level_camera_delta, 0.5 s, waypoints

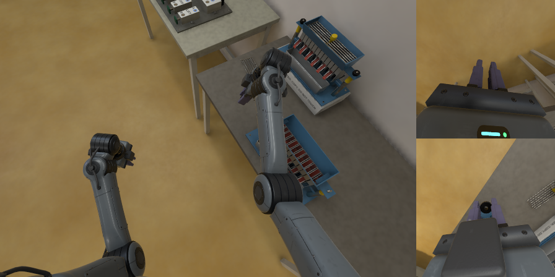R 137 626 414, -27 96 8, 26 0 96, 27. L -332 784 203, 0 100 0, 17 0 99, 17. Base. Camera 867, 0 93 36, 100 0 0

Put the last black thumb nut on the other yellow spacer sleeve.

R499500500500500500496 L500500500501499500500 B472531324
